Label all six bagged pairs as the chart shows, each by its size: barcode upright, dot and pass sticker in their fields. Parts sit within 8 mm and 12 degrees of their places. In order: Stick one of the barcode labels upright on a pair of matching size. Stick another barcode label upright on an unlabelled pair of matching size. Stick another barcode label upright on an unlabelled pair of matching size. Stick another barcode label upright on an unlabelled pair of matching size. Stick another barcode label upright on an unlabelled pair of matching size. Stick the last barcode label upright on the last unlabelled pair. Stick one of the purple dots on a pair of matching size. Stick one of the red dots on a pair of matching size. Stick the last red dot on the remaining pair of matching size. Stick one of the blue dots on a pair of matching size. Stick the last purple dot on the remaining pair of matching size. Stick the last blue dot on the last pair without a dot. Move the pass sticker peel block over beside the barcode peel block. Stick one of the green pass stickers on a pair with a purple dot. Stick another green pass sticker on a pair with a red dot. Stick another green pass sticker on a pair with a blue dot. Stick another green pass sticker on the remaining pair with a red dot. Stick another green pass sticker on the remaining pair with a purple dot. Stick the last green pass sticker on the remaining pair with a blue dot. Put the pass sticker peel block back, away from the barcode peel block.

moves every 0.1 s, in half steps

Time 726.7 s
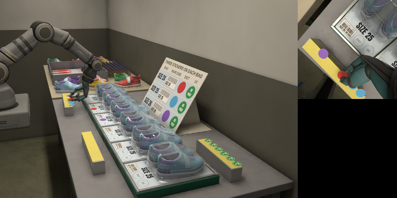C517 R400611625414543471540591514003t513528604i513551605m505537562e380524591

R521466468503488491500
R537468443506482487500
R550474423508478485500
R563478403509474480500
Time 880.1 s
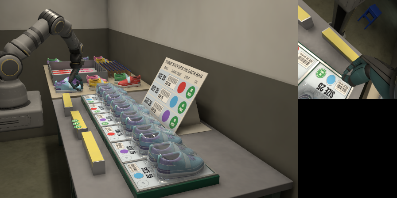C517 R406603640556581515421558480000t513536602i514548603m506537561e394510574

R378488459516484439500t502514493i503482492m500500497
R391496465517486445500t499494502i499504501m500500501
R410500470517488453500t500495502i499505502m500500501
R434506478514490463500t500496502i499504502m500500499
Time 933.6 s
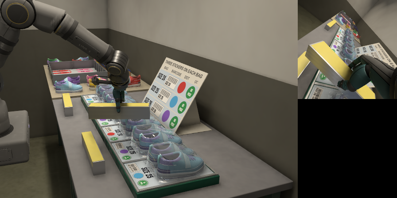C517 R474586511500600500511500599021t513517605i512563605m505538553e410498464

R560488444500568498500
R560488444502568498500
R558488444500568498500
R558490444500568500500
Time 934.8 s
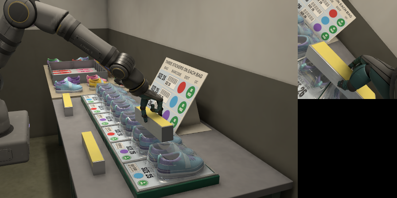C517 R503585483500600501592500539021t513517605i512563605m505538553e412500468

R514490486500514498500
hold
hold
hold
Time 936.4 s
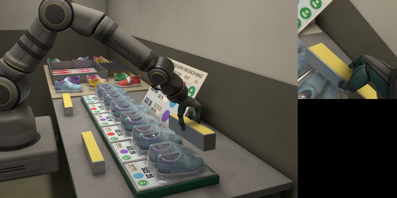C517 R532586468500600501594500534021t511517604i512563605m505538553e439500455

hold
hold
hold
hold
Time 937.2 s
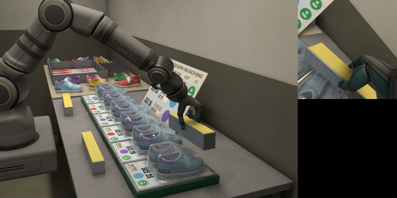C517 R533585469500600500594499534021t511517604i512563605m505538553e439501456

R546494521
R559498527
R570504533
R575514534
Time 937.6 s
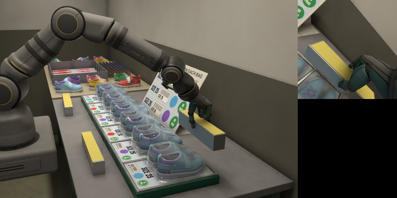C517 R542586474500600500594500534021t512517604i512563605m505538553e447508459

R574526533
R566542530
R557554525500502498500
R542562520
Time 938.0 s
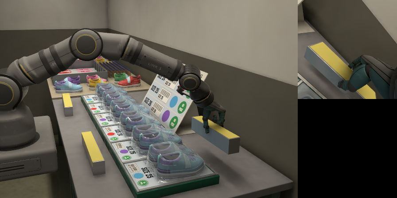C517 R555594480500600500594500533021t512517604i512563605m505538553e456523463

R529564514
R517558507500500500500
R509550503
R502544500
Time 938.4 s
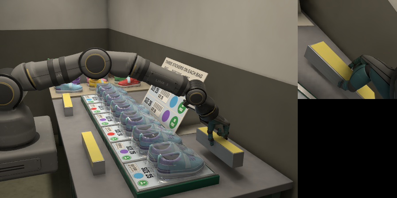C517 R559607482499600500594501533021t512517604i512563605m505538553e461536464

R500540500
R498532498
R500522500
R498516498
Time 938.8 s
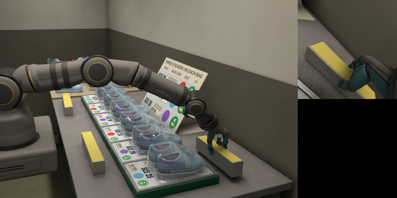C517 R559614482499600500594501533021t512517604i512563605m505538553e462541464

R498512498
R498508498
R500502500
hold
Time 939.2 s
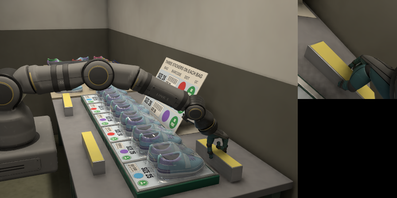C517 R559618482499600500594501533021t512517604i512563605m505538553e462543464

R498494498
hold
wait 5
Rt505534487
R496490499
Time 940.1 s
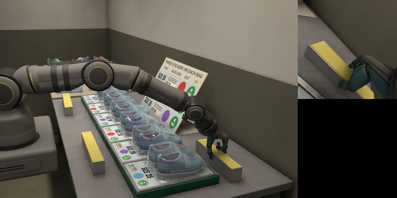C517 R559618482499600500594501533021t512517604i512563605m505538553e462543463

hold
R498490500
hold
hold
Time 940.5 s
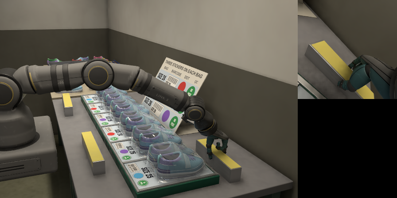C517 R559618482499600500594501533021t513517604i512563605m505538553e462543463

R498498500t502519496i502482496
Rt499500500i500500501
R498498498t500499500i500501500
Rt500499500i500501500
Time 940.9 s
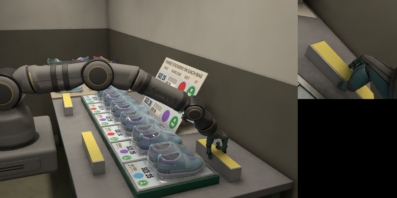C517 R559618482500600500594500533024t512514605i512565606m505538553e462543464

Rt500499499i500501499
Rt500498500i500502500
R500496500t500491499i500508499m500499504
R500488500t500491500i500510500m500500505
R500478500t500494500i500506500m500500505
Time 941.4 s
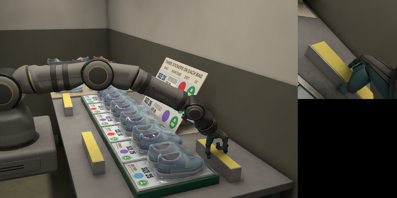C517 R559617482500600500594500533034t512508604i512572605m505537556e462543464

R498470498i501500500m500500505
R498458498m500500504
R498446500t500501500m500500504
R500440500i500499500
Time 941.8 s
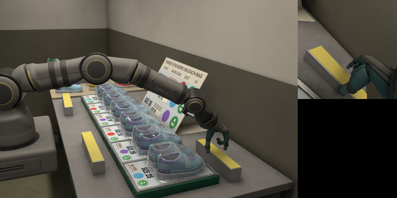C517 R559611482500600500594500533037t512506604i513573605m505537561e461538464

R495438497498500502500
R487428492499500504500
R475418486499500504500
R451412475499500506500
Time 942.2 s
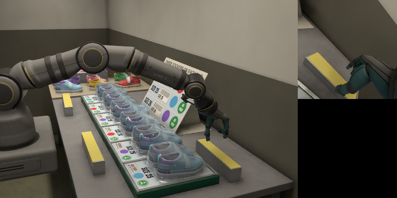C517 R557598481498600499594502533036t512506604i513572605m505537562e459529464

R429416465497500507500
R412432458497500507500
R407452454497500507500
R416474457499500506500
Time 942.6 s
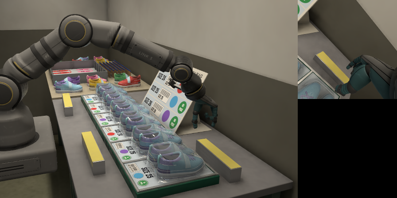C517 R543586474495600498594505533036t512506604i513572605m505537563e448510461

R427488463499500506500
R445496472499500506500
R460500480
R478502487499500504500
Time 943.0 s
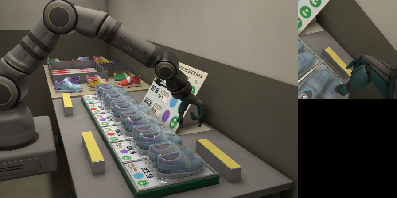C517 R532584469493600498594508533036t512506604i513572605m505537563e441502458

hold
R498500498
Re499500508
hold
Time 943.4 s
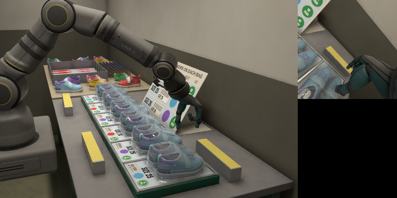C517 R531585468492600497594509533036t512506604i513572605m505537563e440502458

hold
hold
hold
hold
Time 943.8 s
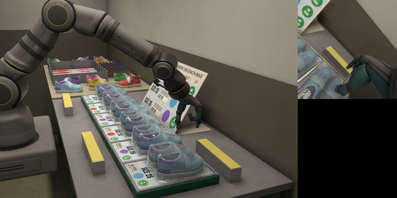C517 R531585468492600497594509533036t512506604i513572605m505537563e440502459

hold
hold
hold
hold
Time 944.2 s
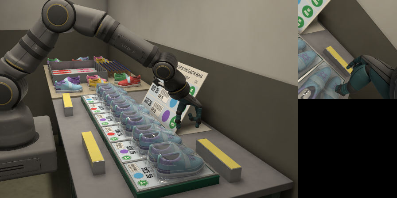C517 R531585468492600497594509533036t512506604i513572605m505537563e440502459

done
